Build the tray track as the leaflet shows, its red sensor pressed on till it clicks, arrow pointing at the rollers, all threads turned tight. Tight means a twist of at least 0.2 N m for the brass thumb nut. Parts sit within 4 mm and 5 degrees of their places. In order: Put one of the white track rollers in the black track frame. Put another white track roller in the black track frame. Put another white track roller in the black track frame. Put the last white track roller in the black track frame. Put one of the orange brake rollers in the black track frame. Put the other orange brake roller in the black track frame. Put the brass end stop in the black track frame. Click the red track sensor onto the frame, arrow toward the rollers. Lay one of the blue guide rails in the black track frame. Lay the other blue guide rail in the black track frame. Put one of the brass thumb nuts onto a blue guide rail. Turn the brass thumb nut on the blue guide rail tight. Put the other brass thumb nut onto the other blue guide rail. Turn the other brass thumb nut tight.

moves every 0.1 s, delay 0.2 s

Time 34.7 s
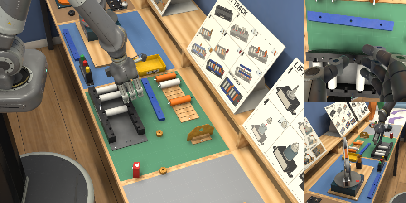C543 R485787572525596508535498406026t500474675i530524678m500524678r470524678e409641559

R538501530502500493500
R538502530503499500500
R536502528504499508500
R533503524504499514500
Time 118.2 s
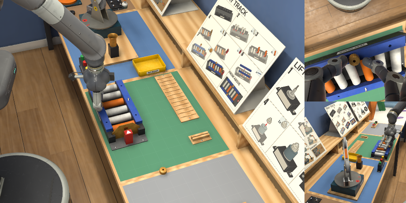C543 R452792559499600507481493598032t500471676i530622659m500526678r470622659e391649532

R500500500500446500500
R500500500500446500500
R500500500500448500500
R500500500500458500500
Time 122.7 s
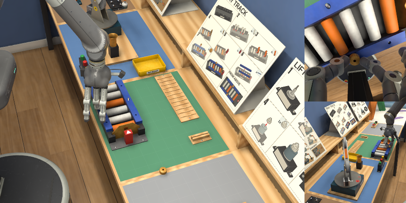C543 R452792559498600493479493403021t500476676i530600673m500520678r470601673e390647567

R500500500500555500500
R500500500500555500500e502504510
R500501500500554500500
R499500500500546500500
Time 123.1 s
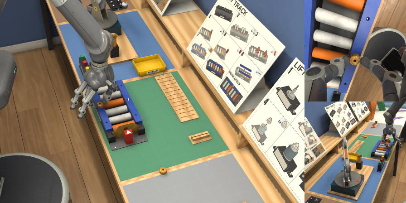C543 R452792559493600498408493462021t500476676i530600673m500520678r470601673e392650574

R499500500500535500500
R500500500500520500500
R500500500500507500500
hold
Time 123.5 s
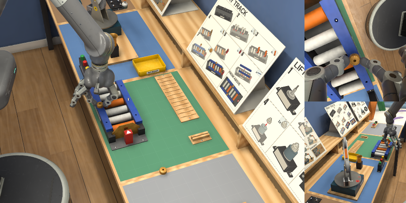C543 R452792559493600502401493515021t500476676i530600673m500520678r470601673e392651578

hold
R499500500500498500500t500503499m500496498
R499500500500497500500t500501500m500499500
R500500500500496500500t500499500m500501500
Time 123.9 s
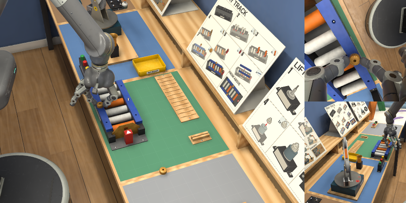C543 R452792559493600502401493515021t500476676i530600673m500520678r470601673e392651578

R500499500500493500500t500498500m500503500
R500500500500483500500t500496500m500504500
R500500500500471500500
R500500500500459500500
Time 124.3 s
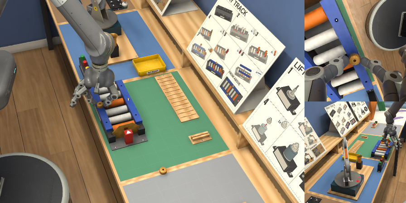C543 R452792559493600501400493500026t500473676i530600673m500522678r470601673e392651577

R500500500500450500500t500499500i500510494m500502500r500510494
R500500500500446500500i500514491m500502500r500515491
R500500500500446500500i500515491r500515490
R500500500500446500500i500511492r500513491
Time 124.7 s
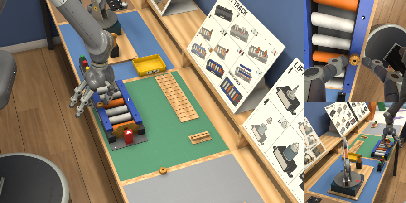C543 R452792559494600496425493434031t500471676i530607669m500525678r470608669e391649572

R500500500500446500500i500508494m500501500r500510492
R500499500500447500500i500508494
R500499500500447500500i500505497r500505496
R500500500500446500500i500504497
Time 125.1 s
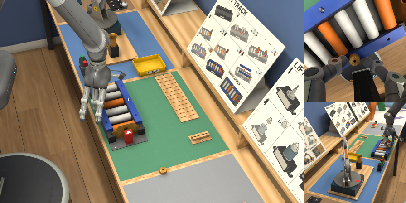C543 R452792559499600493498493400032t500471676i530620661m500526678r470622659e390647567

R500500500500446500500i500502498
R499500500501447500500
R500500500501449500500
R500500499500450500500e499498478
